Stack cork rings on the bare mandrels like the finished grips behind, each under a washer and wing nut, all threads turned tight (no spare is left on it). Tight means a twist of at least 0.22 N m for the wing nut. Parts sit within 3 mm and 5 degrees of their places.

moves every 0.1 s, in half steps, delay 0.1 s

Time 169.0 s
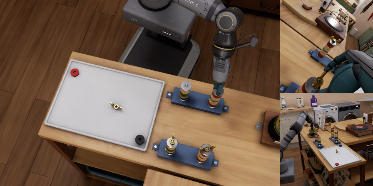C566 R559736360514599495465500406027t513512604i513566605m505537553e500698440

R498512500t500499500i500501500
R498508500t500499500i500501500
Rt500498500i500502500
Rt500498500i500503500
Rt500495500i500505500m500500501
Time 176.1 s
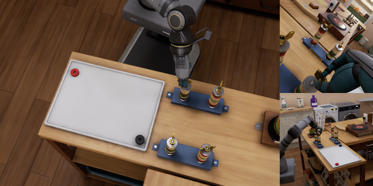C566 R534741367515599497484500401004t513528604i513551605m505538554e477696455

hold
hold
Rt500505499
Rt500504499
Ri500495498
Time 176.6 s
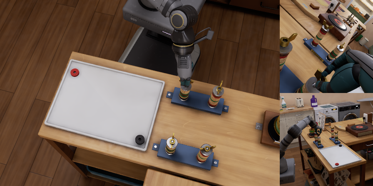C566 R534741367515599497484500401004t513528604i513551605m505538554e477696455

R496500500t500504500m500499501
Rt500503500i500497499m500499502
Rt501505499i501496499
Rt501505498
Rt500503499i500497499
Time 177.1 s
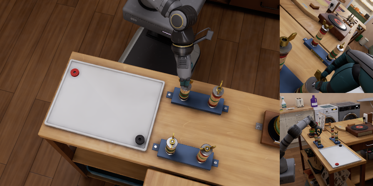C566 R534741367515599497484500401004t513528604i513551605m505537556e477696455

Rt500502499i500498499m500500501
R502498500m500500502
R506500501t501504499i501495499
R506502501t501507498i501493498m500500499
R504506500i501492498m500500498
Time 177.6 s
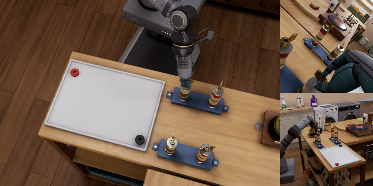C566 R535741367515599497484500401004t513527604i513551605m505537557e478696454

R500510500t501508498
R500514500t500507498m500500498e497508494
R500516500t500504499i500497499m500500499
R500514500t500499500i501500500m500500501
R498510502i500501500
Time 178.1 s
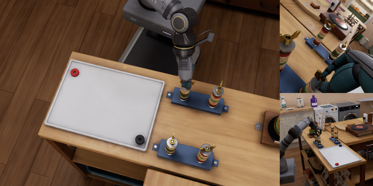C566 R535744367515599497484500401004t513528604i513551605m506537555e477697453

Rt500498500i500502500
Rt500497500i499503500
R498500500t500497500i500503500
Rt500496500i500503500
Ri500503500m500500502
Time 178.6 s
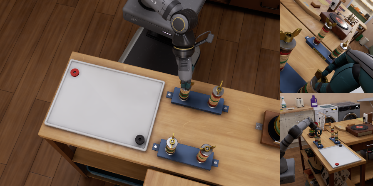C566 R535745367515599497484500401010t513523604i513555605m506537556e477697454

R498496500t500496500i500504500
R498486500t500495500i500505500
R498476500m500500502
R494470495502504502500m500500504
R493472493503510506500
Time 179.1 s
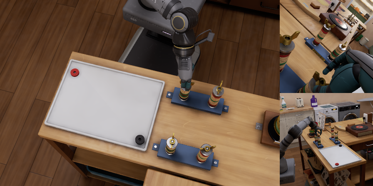C566 R534741366514599498483500401017t513518604i513560605m506536561e478697454

R493478491503520510500
R495484493505526513500
R495490493505530513500
R494492495505530513500
R494492495503526512500
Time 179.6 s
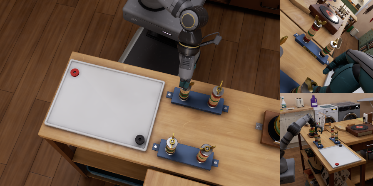C566 R533738365506600499465501406018t513518604i513561605m506537562e486693451

R494492495503522512500
R491492491501516508500
R489492491502512504500
R491494493
hold
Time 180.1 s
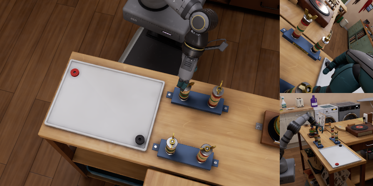C566 R531737363500600500454500411018t513518604i513561605m506537562e491693449

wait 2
Rt506503501i499506501m500500502
Rt527516497i501524499m499502517
Rt541533486i504545488m497532541
Rt538548471i506549479m498576533
Rt515554462i508537477m499586510
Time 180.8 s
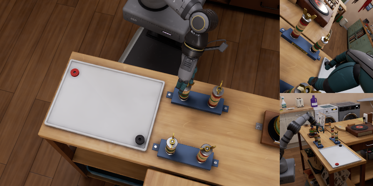C566 R532737363500600500454500411020t545537599i515592601m504547592e492693449

Rt494542469i507518486m501562487
Rt491522483i504507493m501525485
Rt490508496i500498503m500503497
Rt496494505i494478517m499480510
Rt492481510i492451525m500435509
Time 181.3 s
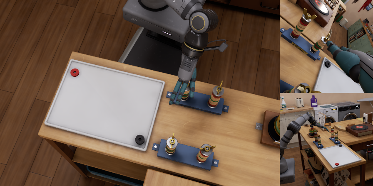C566 R532737363500600500454500411023t550584564i521617585m503623592e492693449

Rt484469509i494430518m502418478
Rt474461499i498441506m502437461
Rt477470496i500464498m502472465
Rt484479494
Rt494492498m500498494
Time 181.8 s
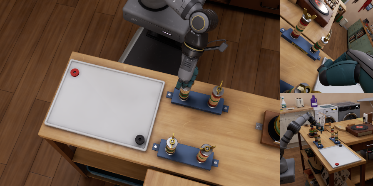C566 R532737363500600500454500411000t524544571i514544606m505537567e492693449

Rt497498498m500500496
R498508500t499499499i500498499e494506495
R498522502e493508495
R498532504500500502500t499499499
R493530505i500501500
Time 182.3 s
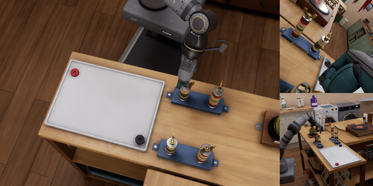C566 R531739363500600501454501411000t519537568i515539604m505537563e491694448

R486522513t499500500
R479512522t499500500i500501501
R489502541
R505500559e487476541
R533500550
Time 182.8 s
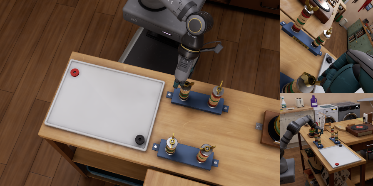C566 R529743368499600500454500411000t518537568i514542605m505537563e488691454

R560500523i500498500
R563498477i500496499
R545498441i500497499
R500500428i500497499
R457502437e491528471
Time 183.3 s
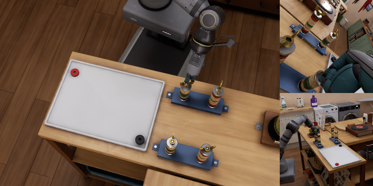C566 R539743365499600501454500411000t518537568i515538604m505537563e495694446

R431500474
R424500517
R451498555
R489500577i499502501e479466562
R533500564i500502501
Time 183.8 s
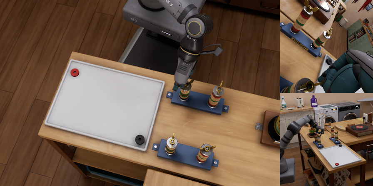C566 R528743367499600500454500411000t518537568i515540604m505537563e488691454

R565500534
R570500488
R554500448i500497499
R512500431
R468502432e498530462
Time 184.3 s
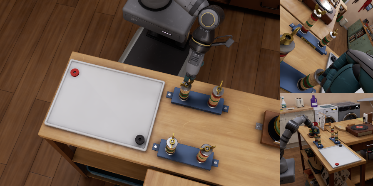C566 R540743366499600501454500411000t518537568i515538604m505537563e495693447

R436502464i500501500e472512499
R421500505e456490533
R442498546e459472558
R477498574i499505502e474464566
R524500569
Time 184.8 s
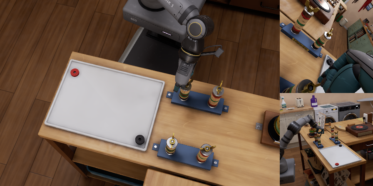C566 R528743366499600500454500411000t518537568i515538604m505537563e488691453

R559500545
R571500498
R561500457i500498499
R524500432i500497499
R480502427e505534454
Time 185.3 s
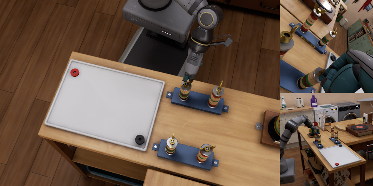C566 R539743369499600500454500411000t518537568i515540604m505537563e495692448

R441502455e477516489
R422502495i500501500e459496525
R435498537e459474556
R466498569e470464569
R512498572i499505501
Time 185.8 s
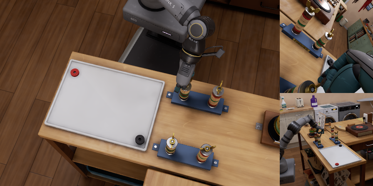C566 R528744367499600500454500411000t518537568i515538604m505537563e489691453

R552500554i499504501
R569500510i499502500
R566500467i499502500
R533500437
R492502427i499502500e510538447
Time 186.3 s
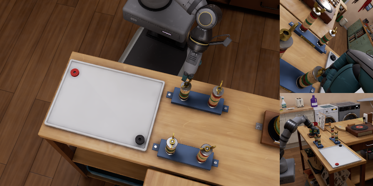C566 R539744369499600500454500411000t518537568i515539604m505537563e495691449

R450502448
R424500481
R431498526i499506501
R455498561
R493500566i499504501e486470555
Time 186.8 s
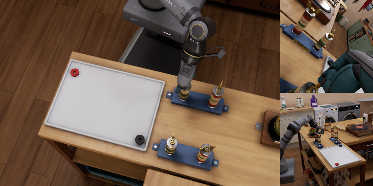C566 R529744364499600500454500411000t518537568i515539604m505537563e490691453

R525500547i499504501
R544500521
R546500505
R535500496i499503500
R524500487i499503500
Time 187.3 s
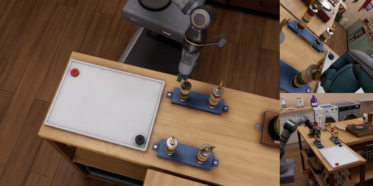C566 R535744372499600500454500411000t518537568i514542605m505537563e493689454

R516502484i499502500
R514502483i499503500
Ri499504500
R516500486i499505501
hold
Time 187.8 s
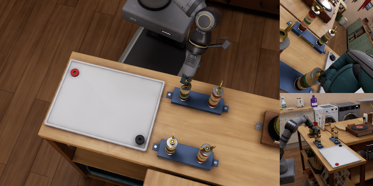C566 R535744370499600501453500412000t518537568i515539604m505537563e494690452

Ri499507501
R517500488
Ri498508502
R509498495
R497492506i498509502
R491482507i498509502
R489470507i498509501e490492515
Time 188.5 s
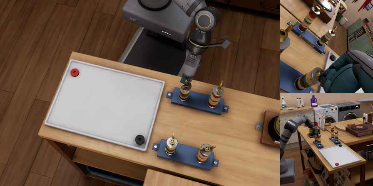C566 R535743371499600500454500411000t518537568i514543605m505537563e493689454

R506464497498498500500i499506501
R530462487496496502500i500498500
R553466480489490505500i501496499
R565468479481482508500i501496499
R567474479475476509500
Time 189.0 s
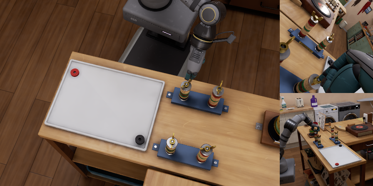C566 R541736369497600496457496410000t518537568i514542605m505537563e497689452

R565476479475478509500
R557482480481484506500e524508481
R548486483490490503500
R532494488
R515496494
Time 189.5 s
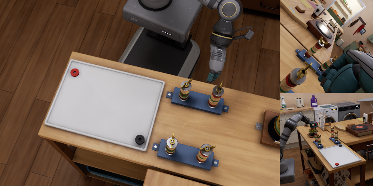C566 R555732364493598481471480406000t518537568i515541605m505537563e503690449

hold
hold
hold
R498514502
R498526502
R500534504
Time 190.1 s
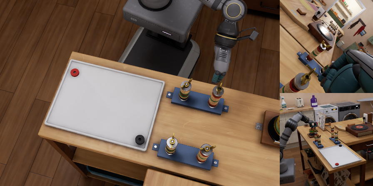C566 R556733364494598481471480406000t518537568i515541605m505537563e503691448

R504530504498500498500
R515518510
R527508511
R545500497
R551500476
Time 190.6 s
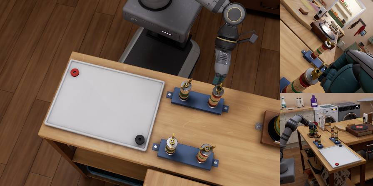C566 R559738365494598480470480407000t518537568i515541605m505537563e505691447

R532500449
R495502435e517538460
R452500448500500500500e482518484
R428500480i499502501e457494509
R431498524
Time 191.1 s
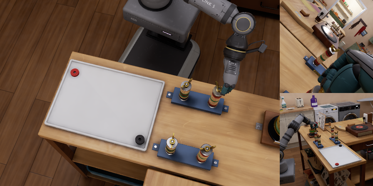C566 R560738355494598481471480407000t518537568i515538604m505537563e506696441

R453498559i499503501
R496500572
R535500562
R566500526
R572498488i500497499
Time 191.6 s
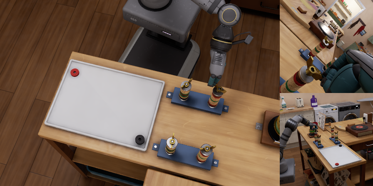C566 R558738366494598480471480407000t518537568i514543606m505537563e504690449

R548500449
R512502429i500497499e528544451
R465502436i500499500e495528471
R434500462i500499500e466504498
R425498507i499502501
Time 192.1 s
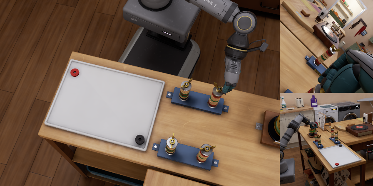C566 R562738355494598481471480407000t518537568i515537603m505537563e508697441

R438498545
R478500568i499503501
R520500571i499502501
R558500543
R572498506e542522465
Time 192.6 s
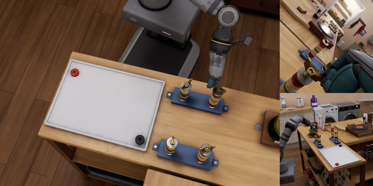C566 R556738366494598480471480407000t518537568i514543605m505537563e504690449

R559498462
R530500435
R484502430i500498499
R446502447i500499500
R427500488i499501501
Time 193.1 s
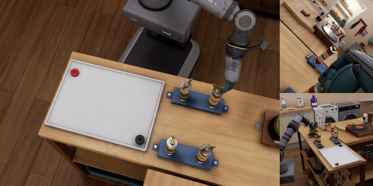C566 R561739355494598481471480406000t518537568i515537603m505537563e509697441

R430498528e447466542
R463498562i499503501e462462552
R502500575e485468545
R544500555i499502501
R568500524
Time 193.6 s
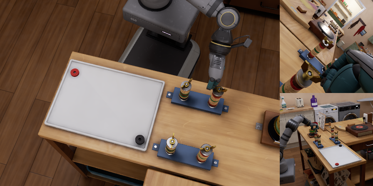C566 R554739365494598480471479407000t518537568i514541605m505537563e503690449

R567500477i500499500
R545500445
R500500430i500498499
R461500437
R431500472e461496506
